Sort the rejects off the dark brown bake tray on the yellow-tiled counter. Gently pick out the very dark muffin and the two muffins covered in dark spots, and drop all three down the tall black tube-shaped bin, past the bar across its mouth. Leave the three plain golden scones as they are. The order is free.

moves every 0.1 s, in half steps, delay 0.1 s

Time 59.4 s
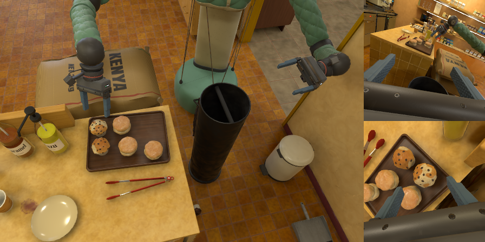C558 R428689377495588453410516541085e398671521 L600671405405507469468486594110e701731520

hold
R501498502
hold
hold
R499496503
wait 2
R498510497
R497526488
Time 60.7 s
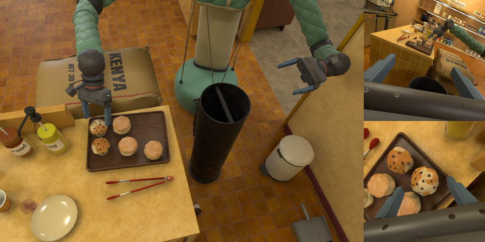C558 R428699372495588454410516541085e401673519 L600671405405507469468486594110e701731520

R496530486
R498526489
R499516494
hold
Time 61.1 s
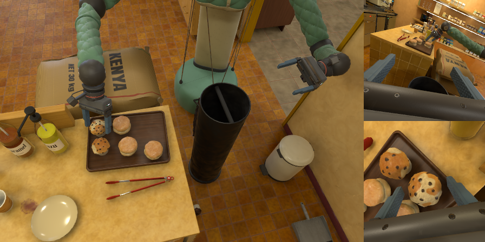C558 R427705368495589454410516541085e403676517 L600671405405507469468486594110e701731520

hold
hold
R499496503500500500490
hold
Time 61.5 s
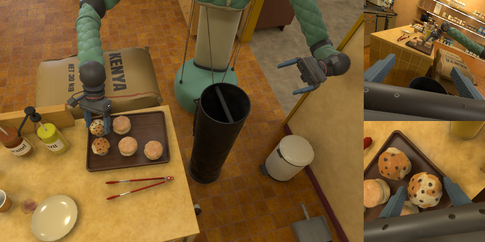C558 R427706368495588454410516541066e404676517 L600671405405507469468486594110e701731520

R499498503500500500497
hold
R499498503500500500490
hold
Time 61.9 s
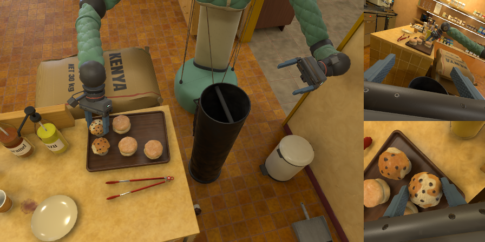C558 R427706368495589454410516541062e404676516 L600671405405507469468486594110e701731520

hold
R498498501498500501504
hold
R499496503500500500500
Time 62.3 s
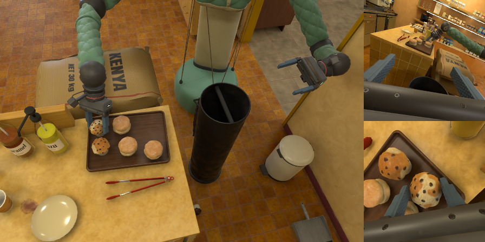C558 R427706368494588453410516541064e404676517 L600671405405507469468486594110e701731520

hold
hold
hold
R499498503500500500497
R499498503500500500509
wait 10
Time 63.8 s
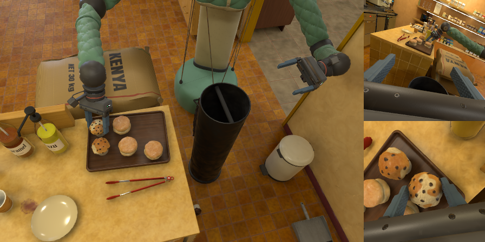C558 R427706368494588454410516541063e404676516 L600671405405507469468486594110e701731520

R499476503
R500454504
R509434507499500498509
R518430510
R526434512500500500500
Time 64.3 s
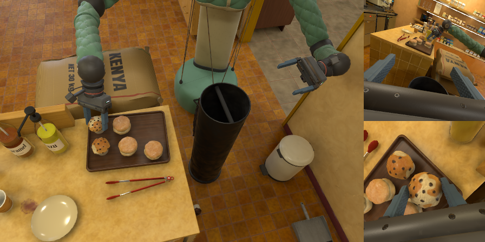C558 R428698369495588454410516541063e403673516 L600671405405507469468486594110e701731520

R528450511
R519472508
hold
hold
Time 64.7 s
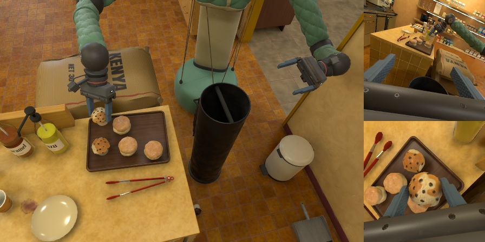C558 R433688370495588454410516541063e403670515 L601671405405507469468486594110e701731520

R498498504500500500509
hold
hold
hold
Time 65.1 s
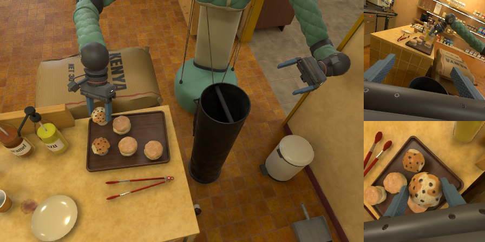C558 R433688371495589454410516541062e403670515 L600671405405507469468486594110e701731520

R526496512500498500500
R554498524500496500500
R579500534499494503509
R590500541502492503500
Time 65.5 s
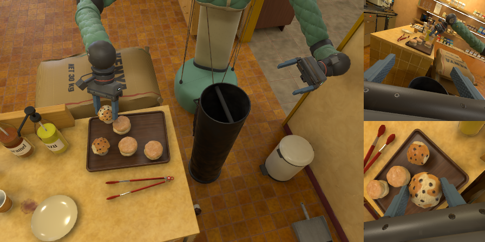C558 R440688373495588454409515539062e403670515 L600671405405507469468486594110e701731520

R601502547502490503500
R602504546502490503500
R605510547502488503500
R605512547503488505500
